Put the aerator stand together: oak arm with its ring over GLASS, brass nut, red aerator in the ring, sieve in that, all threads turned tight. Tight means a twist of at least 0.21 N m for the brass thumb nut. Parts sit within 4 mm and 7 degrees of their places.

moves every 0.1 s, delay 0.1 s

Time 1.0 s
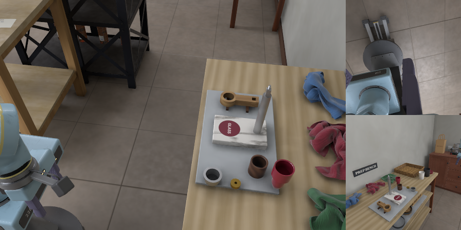C548 R438646318516597481488483402072e367575374

hold
B503500504
B511500515
B523500531
B534500545
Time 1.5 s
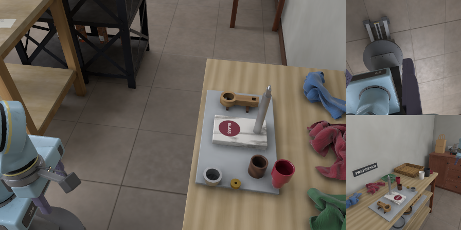C548 R442646320517597482491483402072e368575374

B543499557
B548496564
B551493569
B552491570
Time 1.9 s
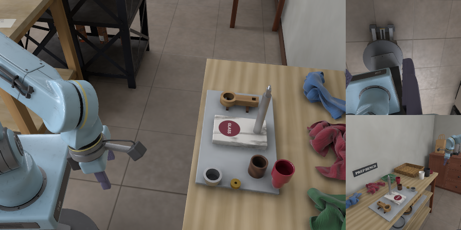C548 R470646335520597485508483402072e386575375

B550489569
B544487562
B536487552
B528489541
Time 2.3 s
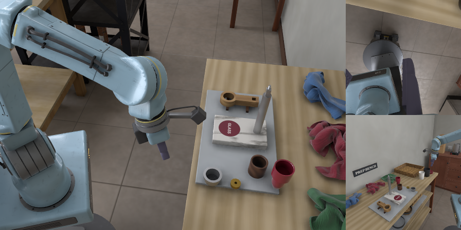C548 R498646353522597489528483405072e408575376

B518492528
B508496513
hold
hold
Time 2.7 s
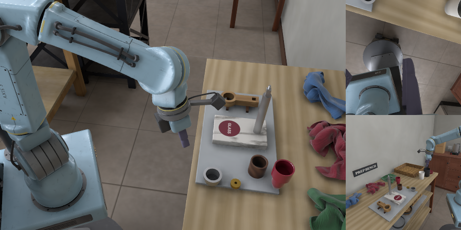C548 R506646360523597491535483408072e417575377

hold
hold
hold
R503503511498491500500
R505506523496481500500
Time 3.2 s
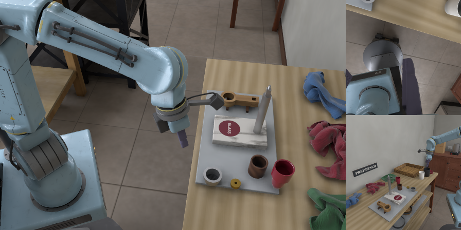C548 R506646360523597491534483408072e417575377

R508508532494472500500
R510510536492466500500
R511512537490463500500
R511511535489462500500
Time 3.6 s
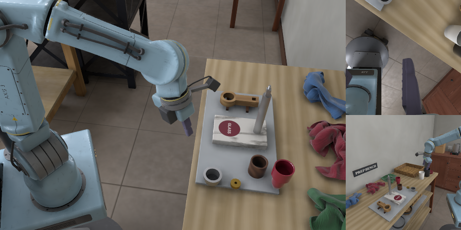C548 R509649372527596492567475430072e418575376

R511511533489461500500
R511511531489461500500
R510510529488462500500
R510510528488463500500
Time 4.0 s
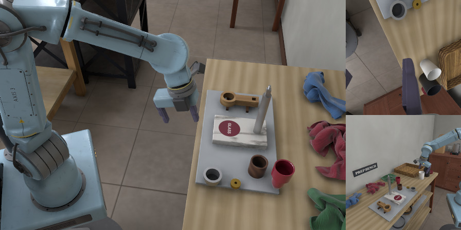C548 R514654387532594492593467484072e424576374

R511510528487463500500
R511510526487464499500e522505491
R511510527486463499500
R511510524485464499500
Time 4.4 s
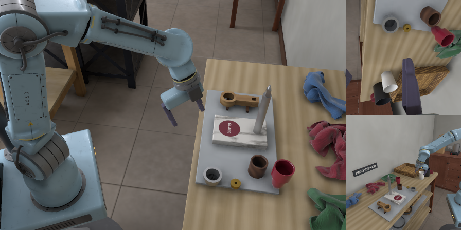C548 R518659399537593493585470544072e433578371

R511510526485463499500
R511510525484463500500
R511510523484465499500
R511511523483465499500e526510500
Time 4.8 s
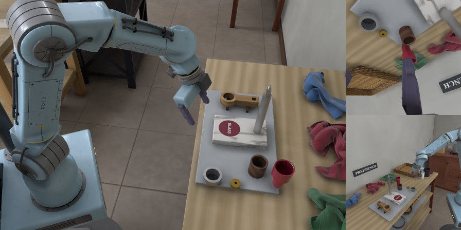C548 R523663410542591493546485587072e444581370

R511510522483465499500
R513511522482465499500
R512511523481465499500
R513511522481465499500
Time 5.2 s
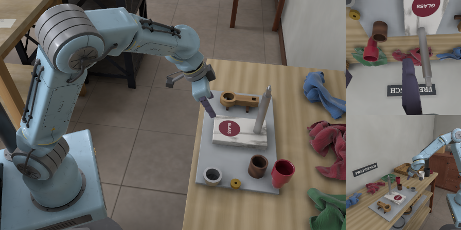C548 R528668420547588493494511599072e455585371

R513512521481465499500
R513512521480467499500e523514509
R513512521479467499500
R514512521479467500500
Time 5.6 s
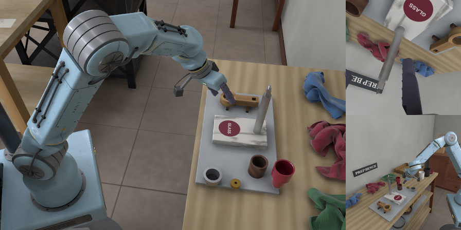C548 R534673430552585493446538575072e465591376

R515512521478466500500
R516513520478467499500
R517514520478467499500
R517514520477467500500e519517517
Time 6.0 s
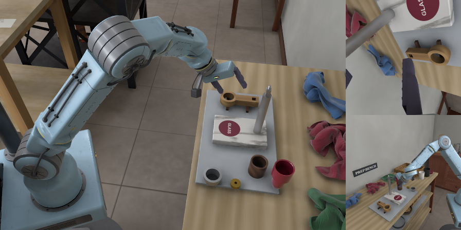C548 R540678439556583493421556524072e473597383

R518515519476468500500e518518517
R519516519476468499500e516518519
R521517519476468499500e515520520
R523517518475469500500e515521520
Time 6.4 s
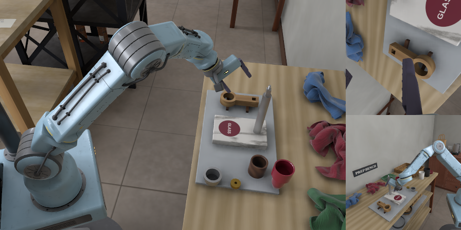C548 R548685448560580492424554464072e481605391

R524518516475470500500
R526520515474470500500
R529521512475471500500
R530522510475472501500
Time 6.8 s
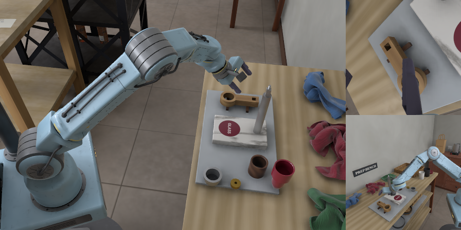C548 R559693455564576491452530417072e487615401

R526519505480478501500
R519513502487485500500
R512507499493492499500
hold
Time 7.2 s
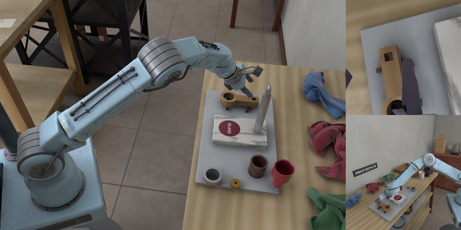C548 R570701458567574490484502401072e493625407

R500500500500500500500
hold
hold
R499510504500500500496e504508501
R499521507500500500487
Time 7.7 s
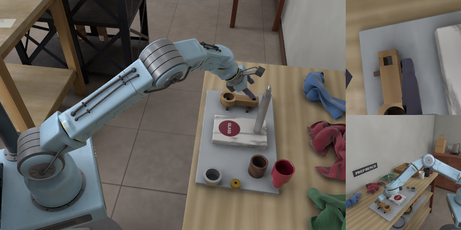C548 R571702458567573490485500401072e493626407

R500527507
R500524505500500500481
R500518503
R501511503500500500468
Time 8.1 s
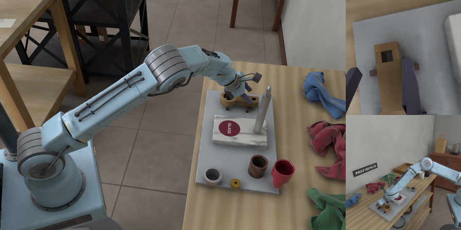C548 R571712461567573490485500401053e495633410

R500505502
R500502501
hold
hold
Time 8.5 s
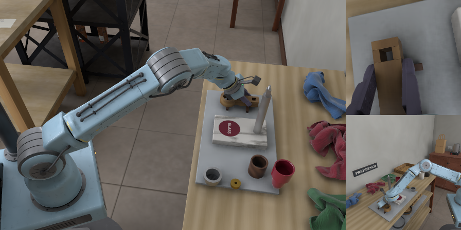C548 R571715461567573490485500401032e496635411

hold
R500499500
R500493500e501493498
R500484500e501485498
R500478500e500478499
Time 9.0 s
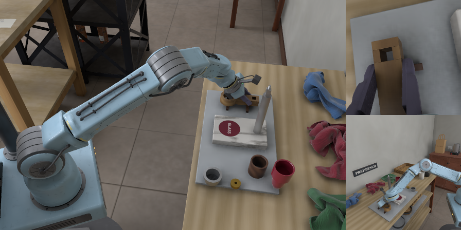C548 R572712461567573490485500401031e496634411

R500474500e499475499
R500473500e499475499
R500476500e499476499
R500480500e500479500
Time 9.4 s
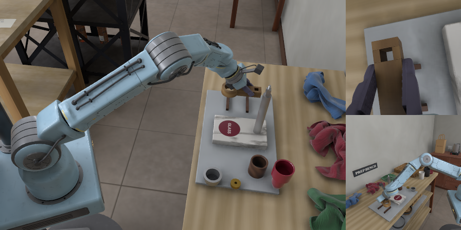C548 R571701461567573490485500401031e496624411

R500480500e500479500
R500478500e500478500
R500481500e500480500
R500487500e501484501
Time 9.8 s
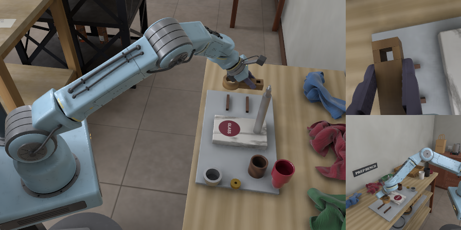C548 R572692461567573490485500401031e496614411

hold
hold
hold
hold
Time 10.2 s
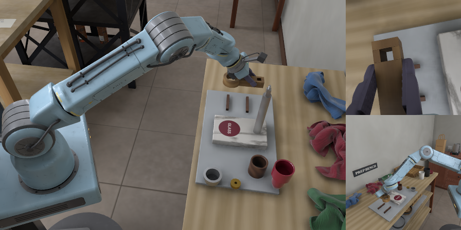C548 R572690461567573490485500401031e496610411

hold
R499489493
R498478485
R497468476
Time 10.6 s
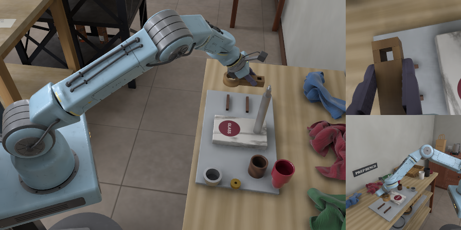C548 R571687459567573490485500401031e496609410

R497465472
R497460471e488468472
R496460470501501500500e487470472
R497462471e485471474
